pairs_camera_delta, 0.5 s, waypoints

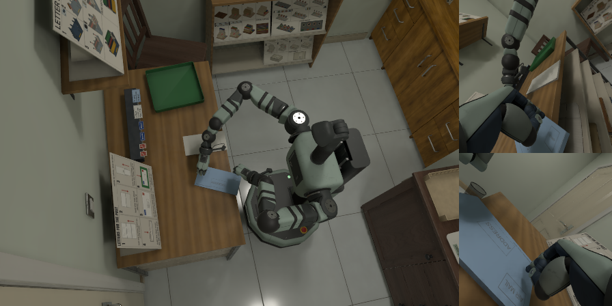R -133 107 1823, -15 66 74, -18 71 -68, 0, tips 18 37 68, 15 38 104, 5 36 63, -8 33 56. L 45 94 1818, -30 18 94, 73 67 11, 0, tips 18 -37 68, 14 -40 104, 5 -37 63, -8 -34 55. Base. Camera 2589, 7 -37 -93

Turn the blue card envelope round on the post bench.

R: position x=+0 y=+0 z=-1 rotation rx=+0.0 ry=+0.0 rz=+0.0 thumb thumb_x=-1 thumb_y=+1 thumb_z=+0 index index_x=-1 index_y=+3 index_z=+1 middle middle_x=+0 middle_y=+0 middle_z=+0 ring ring_x=+0 ring_y=+0 ring_z=+0 | L: position x=+2 y=-10 z=+24 rotation rx=-0.1 ry=+0.2 rz=+0.4 thumb thumb_x=+0 thumb_y=+0 thumb_z=+0 index index_x=+0 index_y=-1 index_z=+1 middle middle_x=+0 middle_y=+0 middle_z=+0 ring ring_x=+0 ring_y=+0 ring_z=+0 | base forward=+0 left=+0 turn_left=+0.0
